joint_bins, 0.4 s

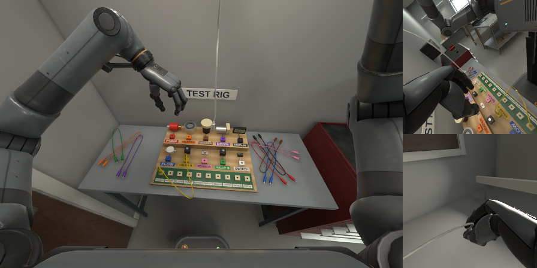R joints 78 48 -11 113 69 -55 2, 525 -27 772, 74 53 -42, 1 61 79, 4, tips 17 38 124, 24 58 125, 6 58 125, -14 43 57. L joints 61 59 -29 109 118 -92 -37, 487 105 364, -5 0 -100, 22 97 -1, 36, tips 17 -20 124, 26 -73 125, 6 -73 125, -13 -40 66. Torso joints 751. Base. Head 0 49. Camera 128 1 644, 66 0 -75, 0 -100 0

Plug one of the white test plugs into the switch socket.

131 128 127 125 129 127 128 0 128 128 128 128 128 128 128 128 128 128 128 128 133 132 115 117 121 150 164 97 128 128 128 128 128 128 128 128 128 128 128 128 124 128 128 128 128 128
